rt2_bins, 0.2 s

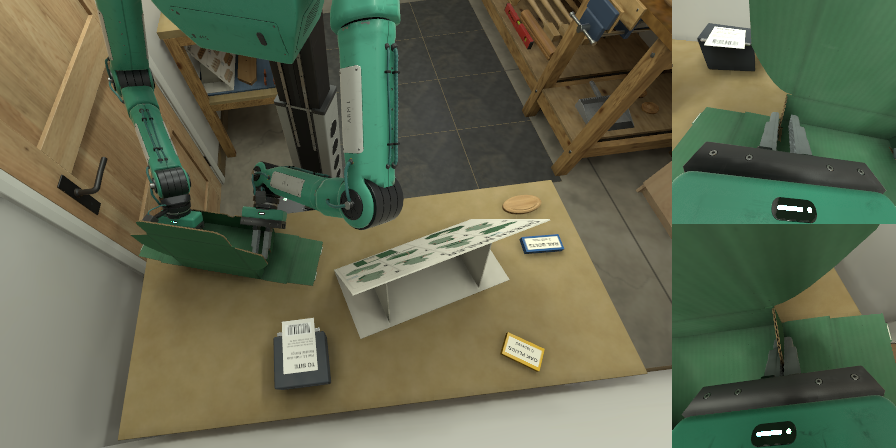R 476 -140 18, 55 10 -83, 19 -98 0, 2. L 431 85 61, 90 17 -41, 19 -98 0, 16. Base. Camera 668 437 876, -42 -20 -89, -33 94 -6

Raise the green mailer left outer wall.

0 128 128 128 128 128 128 252 109 124 136 130 130 128 181 128 128 128
